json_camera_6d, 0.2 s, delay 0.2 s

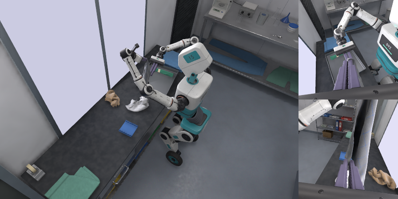R 14 -228 1875, -43 87 -23, -89 -38 25, 6. L -38 -325 1690, 50 -1 86, 71 57 -41, 3. Base. Camera 1639, 6 -62 -78
{"right": {"position": [0.014, -0.228, 1.875], "rotation": [-0.129, -0.307, -0.943, -0.892, -0.379, 0.246], "gripper": 0.006}, "left": {"position": [-0.038, -0.325, 1.690], "rotation": [0.486, -0.825, -0.290, 0.715, 0.566, -0.411], "gripper": 0.003}, "base": [0.000, 0.000, 0.000]}

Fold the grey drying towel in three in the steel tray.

{"right": {"position": [0.013, -0.228, 1.875], "rotation": [-0.129, -0.307, -0.943, -0.892, -0.379, 0.246], "gripper": 0.001}, "left": {"position": [-0.038, -0.325, 1.690], "rotation": [0.486, -0.825, -0.290, 0.715, 0.566, -0.411], "gripper": 0.005}, "base": [0.000, 0.000, 0.000]}
